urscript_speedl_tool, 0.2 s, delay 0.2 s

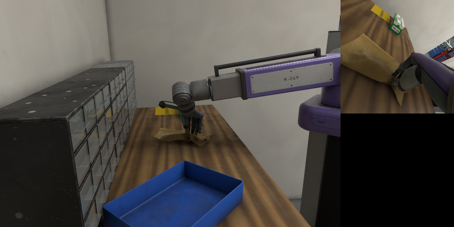R 66 386 1031, 2 100 3, 39 -4 92, 0, tips 16 39 123, 22 53 120, 4 49 124, -13 48 120, -28 49 106. Camera 423, -1 28 96, 100 3 0

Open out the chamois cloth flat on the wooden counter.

speedl(in_tool([0.001, -0.012, 0.021, 0.00, 0.00, 0.00]), a=5)
rq_move(254)
set_thumb([0.000, 0.000, 0.000])
set_index([0.000, 0.000, 0.000])
set_middle([0.000, 0.000, 0.000])
set_ring([0.000, 0.000, 0.000])
set_little([0.000, 0.000, 0.000])
